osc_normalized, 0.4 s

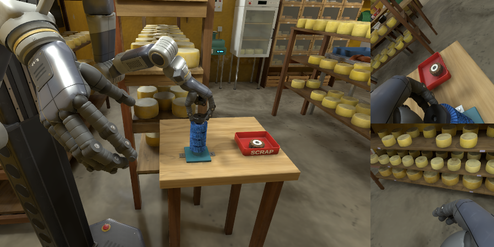R 407 -174 333, 50 47 -73, 46 -85 -23, 96, tips 15 -12 123, 21 106 124, 4 106 125, -13 107 122, -28 104 102. L 414 220 162, -1 0 -100, -86 -51 0, 36, tips 20 -21 124, 22 -73 125, 5 -70 125, -10 -40 61, -21 -39 55. Base. Camera 573 -403 485, -28 83 -48, 95 33 2

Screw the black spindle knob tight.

[0.002, 0.006, 0.000, 0.000, 0.000, 0.000, -1.00, 0.000, 0.000, 0.000, 0.000, 0.000, 0.000, 0.000, 0.000, 0.000, 0.000, 0.000, 0.000, 0.000, 0.000, 0.000, 0.004, 0.003, -0.003, -0.006, -0.003, -0.602, 0.57, -0.010, 0.000, 0.001, 0.000, 0.000, 0.000, 0.005, -0.007, 0.006, 0.001, -0.005, -0.018, -0.004, -0.007, -0.015, 0.000, 0.000, 0.000]
